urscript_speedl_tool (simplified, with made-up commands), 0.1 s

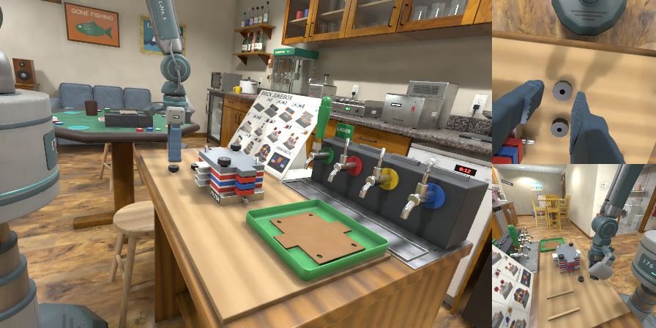R -195 236 760, 0 100 0, -32 0 95, 42. Camera 295, 3 30 95, 99 -10 0

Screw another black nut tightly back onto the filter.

speedl(in_tool([0.006, 0.000, 0.035, 0.00, 0.00, 0.00]), a=5)
rq_move(137)
